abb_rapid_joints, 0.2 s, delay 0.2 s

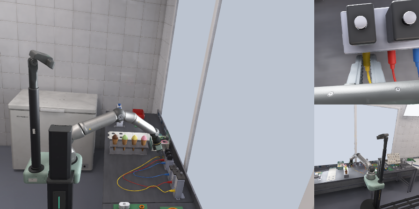R joints 67 66 -5 60 -6 35 27, 279 -712 55, -1 -37 -93, -100 0 1, 12. Torso joints 589. Base. Camera -1538 -220 1188, 92 -20 -35, -17 -98 13
MoveAbsJ [66.6,66.0,-5.2,59.6,-6.0,34.9,26.6], vmax, fine, tool0;
g_MoveTo 12.1;
Set_torso [588.7];
Set_base [0.0,0.0,0.0];

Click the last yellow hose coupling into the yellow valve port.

MoveAbsJ [67.2,68.2,-5.3,55.5,-6.1,35.0,26.3], vmax, fine, tool0;
g_MoveTo 0.4;
Set_base [-0.1,-0.1,0.0];
